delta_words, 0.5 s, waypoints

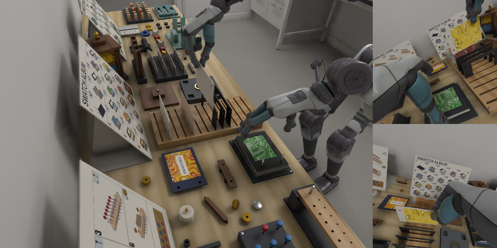R 38 421 756, 5 95 -30, -100 3 -8, 0, tips 21 49 153, 25 66 155, 9 56 78. L 230 537 559, -24 97 7, 93 21 30, 119, tips 21 23 146, 30 -138 148, 6 -139 149. Base. Camera 650, 0 67 74, 100 1 0

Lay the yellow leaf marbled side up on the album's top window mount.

R right 16 up 5 near 54 tipaway 5 tipright 19 open 1t502516494i503483493m500500500 L right 2 up 56 near 1 tipnear 10 ccw 2 tipleft 19t500501500i500500500m500500500 B500500500
